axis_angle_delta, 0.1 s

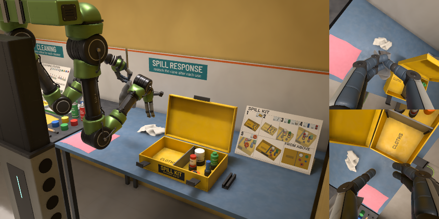R 500 -218 1123, 25 0 -97, -84 -50 -22, 37, tips 0 -27 145, 12 26 146, -12 26 147. L 588 21 1253, 53 -1 -85, 35 -91 23, 0, tips 0 7 144, 12 0 145, -12 -3 146. Base. Camera -702 -1082 1736, 78 50 -38, 54 -84 -1

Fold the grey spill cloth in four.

right position: 0.1 1.0 0.0; rotation: 0.82 -0.54 0.16 0.1; gripper: 3.7; thumb: 0.0 0.0 0.0; index: 0.0 0.0 0.0; middle: 0.0 0.0 0.0
left position: 0.0 1.1 0.0; rotation: 0.38 -0.74 0.55 0.1; thumb: 0.0 -1.7 -0.9; index: 0.0 1.2 -0.6; middle: 0.0 1.6 -0.8
base: -0.1 -0.7 0.0
